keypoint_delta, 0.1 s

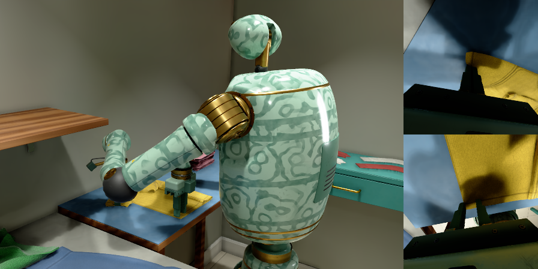R -51 545 1112, -1 100 1, 52 0 85, 24. L -268 552 1185, 0 100 0, -1 0 100, 2. Base. Camera 566, 1 25 97, 100 -4 0

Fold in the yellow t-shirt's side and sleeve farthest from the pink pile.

R500502502499501499499501499 L500503500500499495500499504 B500500500
